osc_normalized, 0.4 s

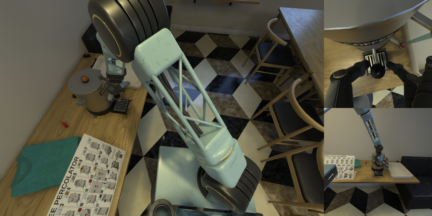R 538 568 146, 13 31 -94, 94 -33 3, 44, tips 0 -34 176, 30 125 157, 0 34 178, -30 124 157. Base. Camera 6 210 925, 50 4 -86, 8 -100 0

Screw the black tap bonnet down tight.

[-0.018, -0.064, -0.002, -0.001, -0.010, 0.242, 0.39, 0.000, -0.020, 0.001, 0.000, 0.000, 0.000, 0.000, 0.000, 0.000, 0.000, 0.000, 0.000, 0.000, 0.000, 0.000]
